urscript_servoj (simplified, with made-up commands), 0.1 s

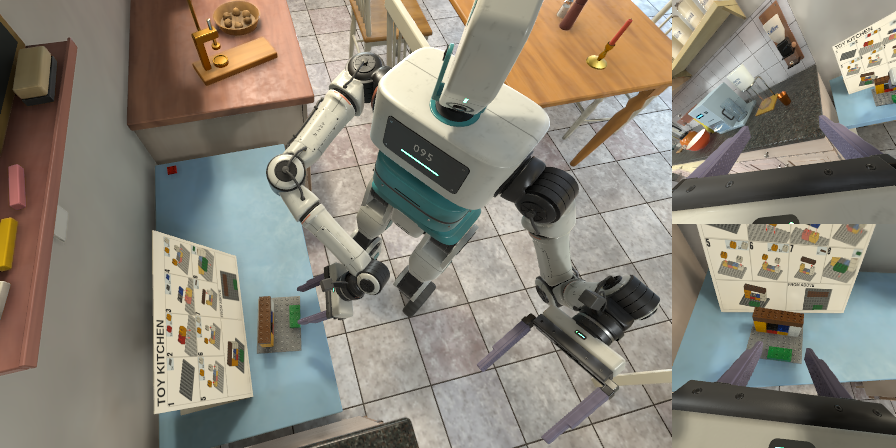R joints 78 -2 -105 85 -130 102 134, 494 -35 126, 47 -44 -76, -69 -73 -1, 78. L joints -5 33 60 144 -107 89 -30, 397 406 406, 92 -13 -37, -30 -85 -43, 128. Torso joints 393. Base. Camera 626 170 1078, -35 -29 -89, -68 73 3
right: servoj([1.3627, -0.0377, -1.8369, 1.4757, -2.2693, 1.7873, 2.3405])
right: rq_move(99)
left: servoj([-0.0899, 0.5773, 1.0468, 2.5059, -1.8696, 1.5567, -0.5285])
left: rq_move(0)
set_torso([0.393])
set_base([0.000, 0.000, 0.0000])

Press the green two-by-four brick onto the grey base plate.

right: servoj([1.4731, -0.0994, -1.8795, 1.5338, -2.1177, 1.8100, 2.4365])
left: servoj([-0.0882, 0.5805, 1.0461, 2.5061, -1.8695, 1.5580, -0.5255])
set_base([0.000, 0.000, 0.0001])
